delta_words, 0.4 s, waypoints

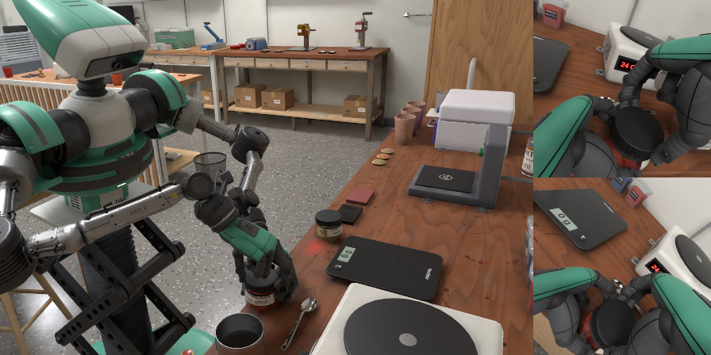R -33 501 664, 1 100 1, 97 -1 -26, 55, tips 13 10 124, 24 81 125, 6 80 125, -10 43 56, -22 42 51. L -32 542 672, -27 55 -79, -95 0 32, 59, tips 14 -10 125, 23 -84 125, 5 -83 125, -10 -42 56, -22 -42 51. Camera 564, -2 40 92, 100 5 0

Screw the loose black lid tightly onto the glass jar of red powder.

R right 1 down 4 cw 46 close 15t507542489i498476495m500481495r500500500l500500500 L up 1 tipaway 0 close 15t506447482i498529494m500530491r500500500l501500500
